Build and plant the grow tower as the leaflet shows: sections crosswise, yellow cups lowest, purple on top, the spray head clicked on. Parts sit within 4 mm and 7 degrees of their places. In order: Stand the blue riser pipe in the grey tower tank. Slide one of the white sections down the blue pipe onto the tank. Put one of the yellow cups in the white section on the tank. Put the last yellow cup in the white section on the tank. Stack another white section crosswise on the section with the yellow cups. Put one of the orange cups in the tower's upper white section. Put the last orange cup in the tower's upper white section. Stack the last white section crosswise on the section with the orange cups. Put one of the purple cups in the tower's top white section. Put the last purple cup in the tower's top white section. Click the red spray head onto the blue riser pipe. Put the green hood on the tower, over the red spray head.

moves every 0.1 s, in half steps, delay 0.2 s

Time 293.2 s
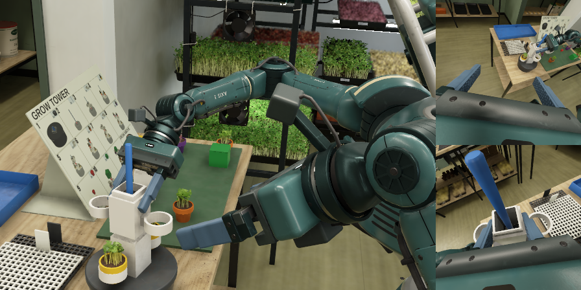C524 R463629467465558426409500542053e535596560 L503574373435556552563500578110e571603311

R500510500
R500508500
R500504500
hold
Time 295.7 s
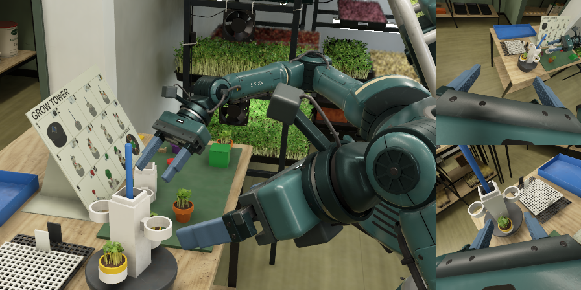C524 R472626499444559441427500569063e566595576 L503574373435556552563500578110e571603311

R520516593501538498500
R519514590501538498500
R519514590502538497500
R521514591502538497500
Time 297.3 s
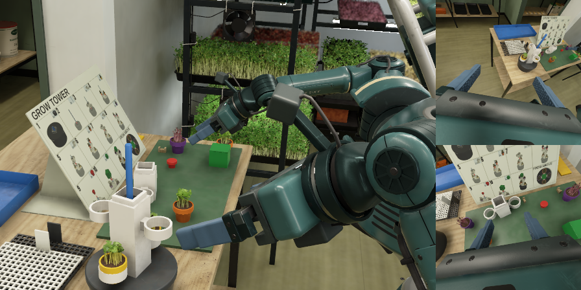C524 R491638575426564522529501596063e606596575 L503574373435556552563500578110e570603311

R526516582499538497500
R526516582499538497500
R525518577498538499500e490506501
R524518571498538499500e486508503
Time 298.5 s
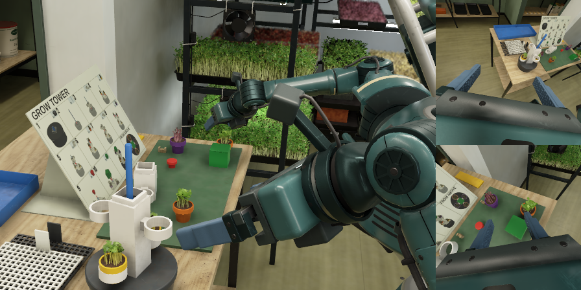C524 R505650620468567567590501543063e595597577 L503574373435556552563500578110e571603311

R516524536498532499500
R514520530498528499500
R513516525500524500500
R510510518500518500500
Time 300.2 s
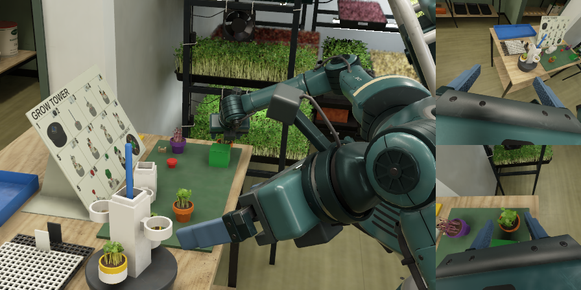C524 R511667636494568573600500508063e579597578 L503574373435556552563500578110e571603311

R499516509
hold
hold
R500500500500500500484
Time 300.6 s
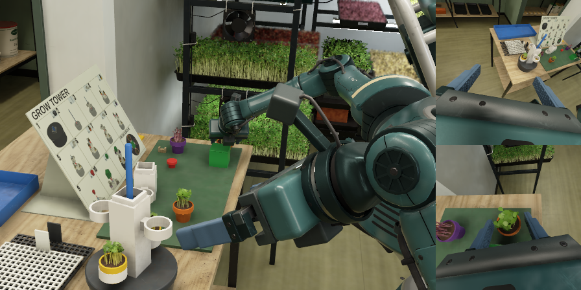C524 R511671638494568573600500508063e577597578 L503574373435556552563500578110e571603311

hold
R500500500
hold
hold
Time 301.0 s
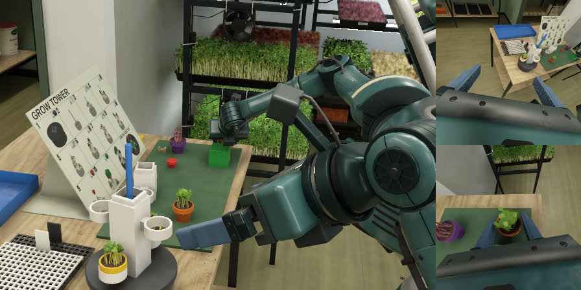C524 R511671638494568573600500507049e577597578 L503574373435556552563500578110e571603311

hold
R500480500
R500458500
R499444497
R497442489500498500500
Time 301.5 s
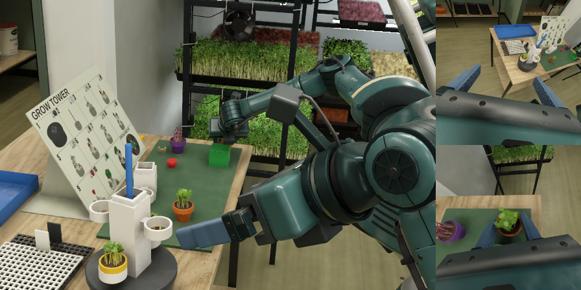C524 R510667638494568573600500508049e579597578 L503574373435556552563500578110e571603311

R492444467500492500500
R487446445500486500500
R483450421500482500500e535506496
R478456406500480500500
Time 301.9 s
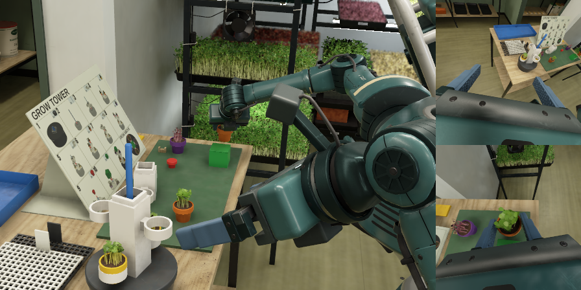C524 R509655631490568572599501513049e586596578 L503574373435556552563500578110e571603311

R476462398500478500500
R476466395500476500500
R478470395500476500500
R477470394500476500500
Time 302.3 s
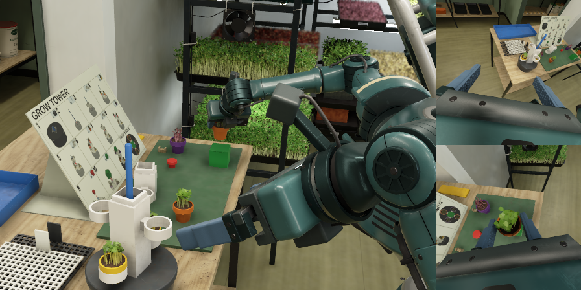C524 R505647611479568570596501528049e591597578 L503574373435556552563500578110e571603311

R475472393498476499500
R475470393498476499500
R475470393500476500500
R477472394500478500500
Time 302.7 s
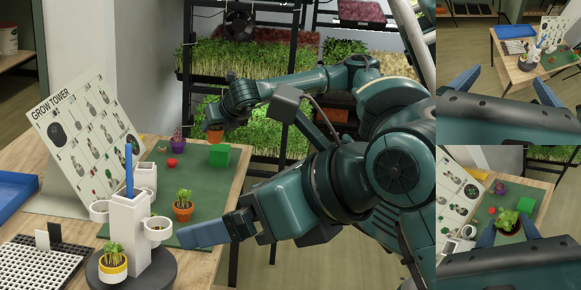C524 R500640589467568565589500545049e589596578 L503574373435556552563500578110e571603311

R477472394500476500500
R477470394500476500500
R477470394500476500500
R476470391498476499500
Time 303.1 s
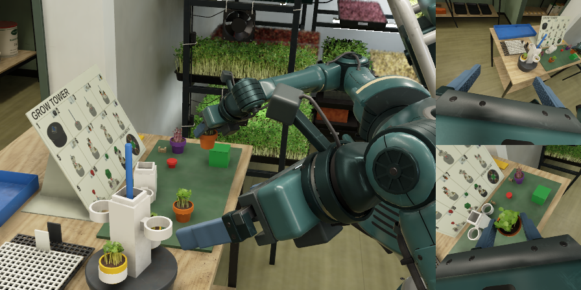C524 R496634567457568559581500559049e581596578 L503574373435556552563500578110e571603311

R477470394498476499500e428482491 Le498500499
R478470392500476500500
R478468395500478500500
R478472392500476500500
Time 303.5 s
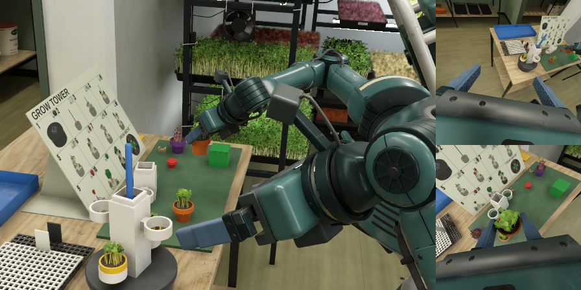C524 R491628544447568551569500572049e566592576 L503574373435556552563500578110e570603311

R477470389500476500500
R478470392500476500500e417468460
R478470392500476500500e417466451
R478474392500474500500e424468448
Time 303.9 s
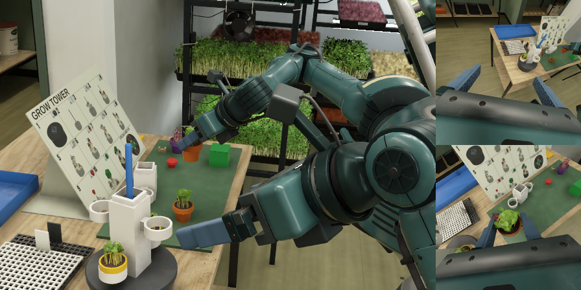C524 R487622521440568541556500583049e548587568 L503574373435556552563500578110e570603311

R477476389498472499500
R477478389498472499500
R478480387499470502500
R479486386499468502500
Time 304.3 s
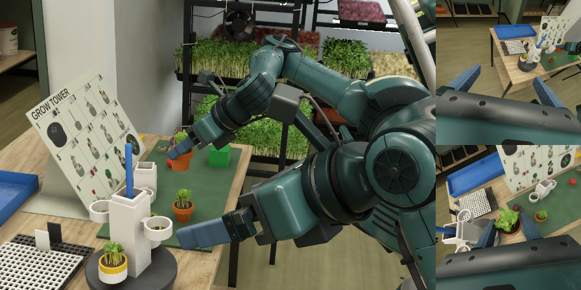C524 R482616498433569529539500592049e533581557 L503574373435556552563500578110e571603311

R481494391500466500500e454484441
R481504398500466500500
R484512412500468500500
R487518430499474502500
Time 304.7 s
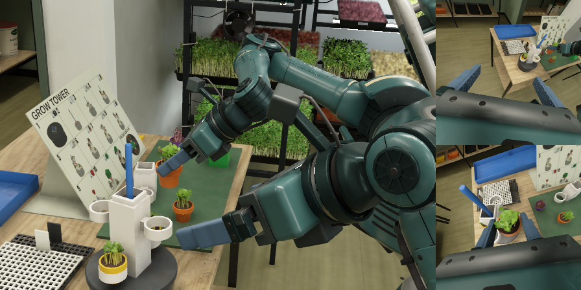C524 R478615475428569512517500599049e522579544 L503574373435556552563500578110e570603311

R492524453499482502500
R495530471498488499500
R497530486
R500528496500498500500
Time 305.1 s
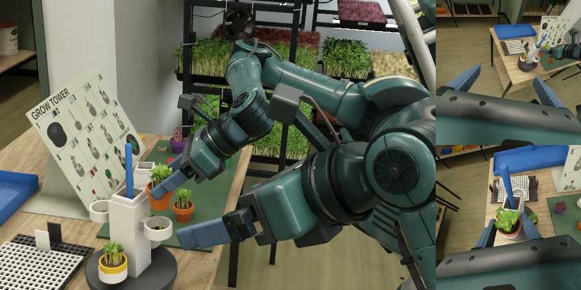C524 R476620464427569502503500600049e518581539 L503574373435556552563500578110e570603311

R500518500
hold
hold
hold
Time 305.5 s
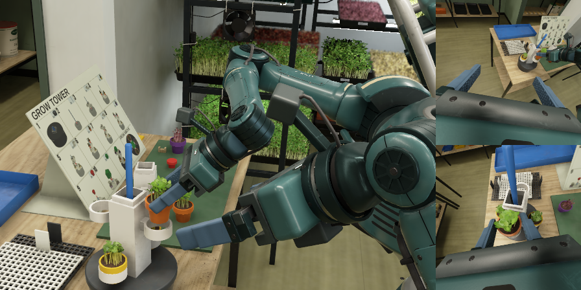C524 R476624464427569501502500600049e518584538 L503574373435556552563500578110e570603311

R500506500
R501516498
R501526498
R501528498e497510501
R500528500e498506499
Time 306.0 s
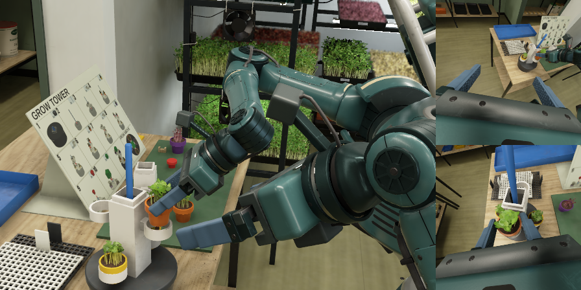C524 R476626464427569501502500600049e517585538 L503574373435556552563500578110e570603311

R500524500
R500520500
R500514500
R500508500
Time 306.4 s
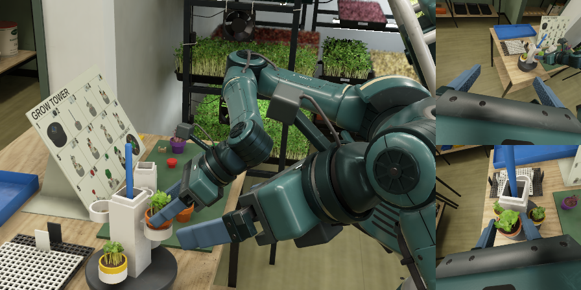C524 R476632464427568501502500600049e517587538 L503574373435556552563500578110e570603311

hold
hold
R500500500500500500507
hold
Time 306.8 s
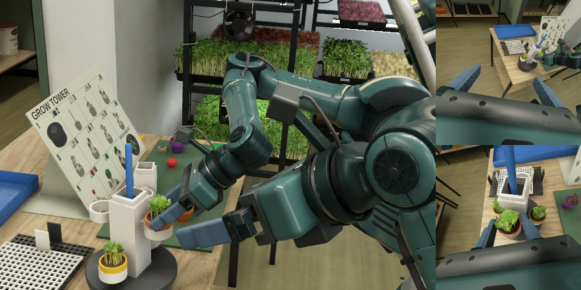C524 R476633464427569501502500600049e517587538 L503574373435556552563500578110e570603311

hold
hold
R503498499
R514488500
R528474501
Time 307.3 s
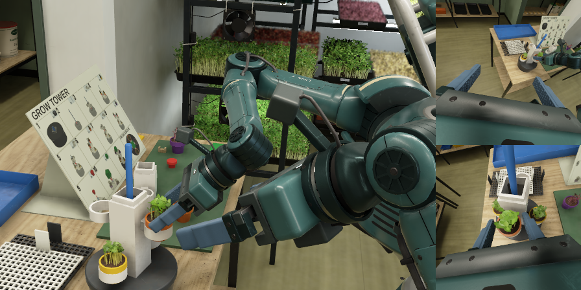C524 R476633464427569501502500600056e517587538 L503574373435556552563500578110e570603311

R539464505499500497500
R544460513499502494500
R544466532499506490500
R541476551501510484508
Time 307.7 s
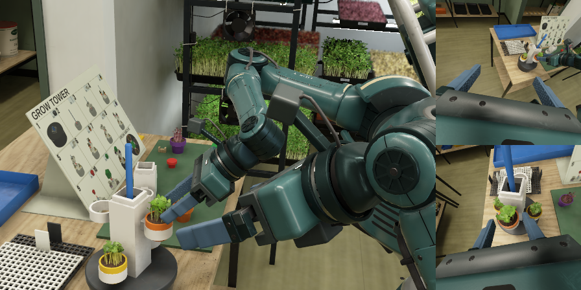C524 R484626465428570501502501600056e518584539 L503574373435556552563500578110e570603311

R530490566499512478500
R520504574498514477500e546500559
R511520580497516475500e552506561
R505532586496518472500
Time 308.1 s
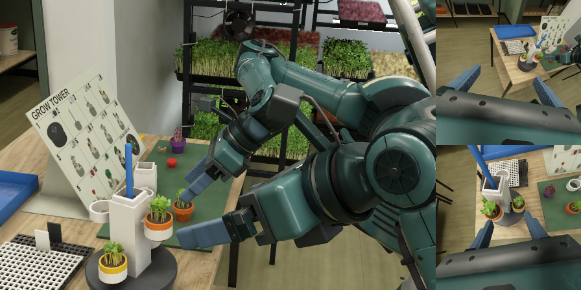C524 R490623477439579506510501599064e525583549 L503574373435556552563500578110e571603311

R499542592494520468500
R495548591494520468500
R493552590493520470500
R493554587492518471500
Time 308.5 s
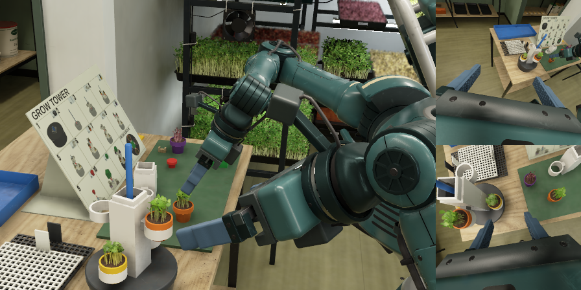C524 R490631496458590510524501597064e537587562 L503574373435556552563500578110e570603311

R490556588490520470500
R489556585490520470500
R489556585489520469500
R489556585487518471500
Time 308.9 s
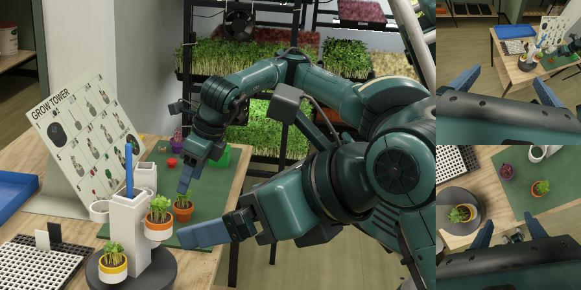C524 R488643514480598507537501593064e547593568 L503574373435556552563500578110e570603311

R489554582488518474500
R490548574489516476500
R490542565489516479500e501502503
R492534554489512484500e498502499
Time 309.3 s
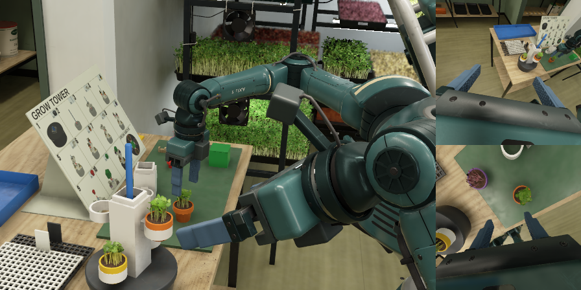C524 R486654531500600499549500587064e550596570 L503574373435556552563500578110e570603311

R493526541493510489500
R496520528495506492500
R498510515498504496500
hold
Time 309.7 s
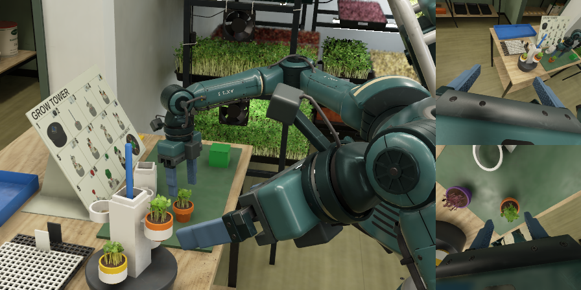C524 R484660539509599493555501583064e550597570 L503574373435556552563500578110e570603311

R500498500500500500500
hold
R498502499
R500512500
R501524498
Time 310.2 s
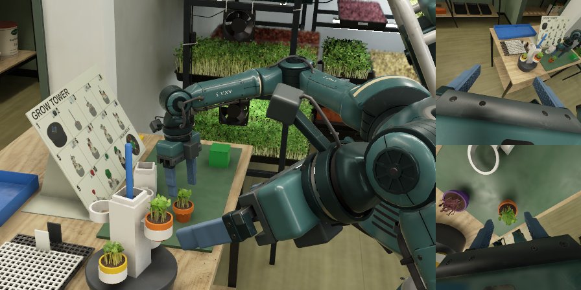C524 R484660540510599492556501583064e549597570 L503574373435556552563500578110e570603311

R503536499
R503540499
R503538499
R502532497
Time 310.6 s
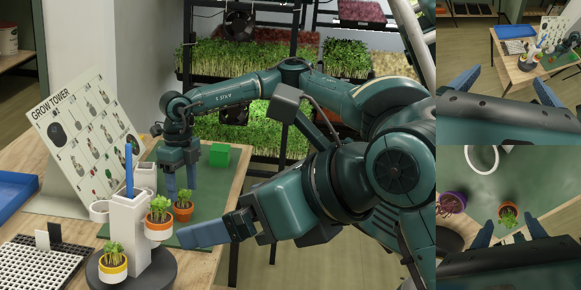C524 R485666540510599492556501583064e549599569 L503574373435556552563500578110e570603311

R501524498
R500518500
hold
R500502500
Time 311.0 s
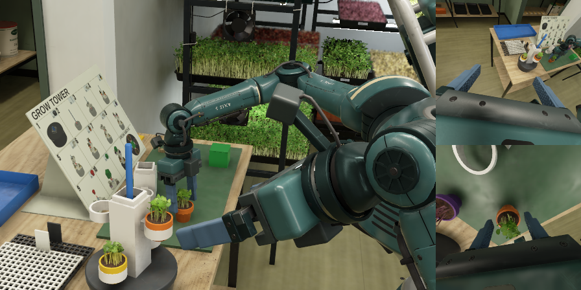C524 R485672540510599492556501583064e548600569 L503574373435556552563500578110e570603311

hold
R500500500500502500483
hold
R500500500500500500500
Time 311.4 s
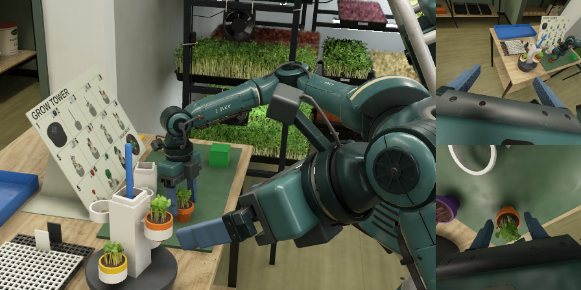C524 R485672540510599492556501583062e548600569 L503574373435556552563500578110e570603311

hold
hold
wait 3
R500480500
R500460500
